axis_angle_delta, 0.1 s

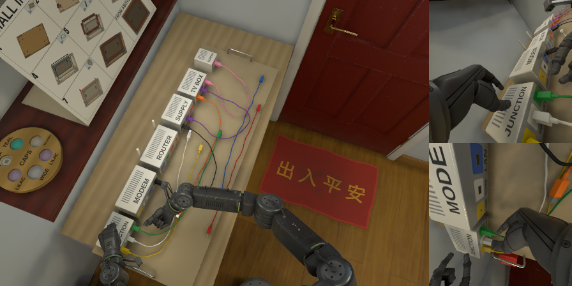R 646 24 75, 27 96 -11, -2 -11 -99, 8, tips 12 25 104, 13 53 105, 6 36 63, -8 33 55, -18 33 50. L 700 118 115, 39 -25 -89, -78 42 -46, 15, tips 12 -19 105, 13 -57 105, 6 -37 62, -8 -34 55, -18 -33 50. Base. Camera 309 81 1397, 26 -33 -91, -74 -67 3

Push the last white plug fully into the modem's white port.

right position: -0.1 -0.2 0.8; rotation: -0.45 -0.73 0.52 12.4; gripper: 0.8; thumb: 0.0 0.0 0.0; index: -0.1 0.1 0.0; middle: 0.0 0.0 0.0; ring: 0.0 0.1 0.0; little: 0.0 0.0 -0.1
left position: 0.0 0.0 0.0; gripper: 1.3; thumb: 0.0 -0.2 0.0; index: 0.0 0.0 0.0; middle: 0.0 0.0 -0.1; ring: 0.0 0.0 0.0; little: 0.0 0.0 0.0
base: 0.0 0.0 0.0
